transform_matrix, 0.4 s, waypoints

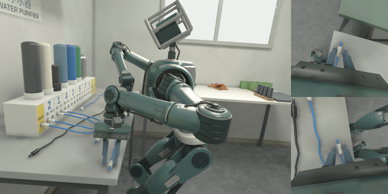R 252 -35 17, 0 -27 -96, -100 0 0, 23. L 253 438 18, 2 26 -97, 100 1 3, 23. Base. Camera 164 981 363, -2 -97 -23, -100 0 7
right matrix: 0.002 -1.000 0.004 0.252 -0.962 -0.003 -0.272 -0.035 0.272 -0.004 -0.962 0.017; gripper: 0.023
left matrix: -0.015 1.000 0.022 0.253 0.966 0.009 0.257 0.438 0.257 0.025 -0.966 0.018; gripper: 0.023
base: 0.000 0.000 0.000

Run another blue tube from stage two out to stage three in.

right matrix: 0.004 -1.000 -0.002 0.253 -0.963 -0.004 -0.270 -0.035 0.270 0.003 -0.963 0.013; gripper: 0.000
left matrix: -0.016 1.000 0.023 0.252 0.967 0.009 0.256 0.439 0.256 0.027 -0.966 0.013; gripper: 0.000
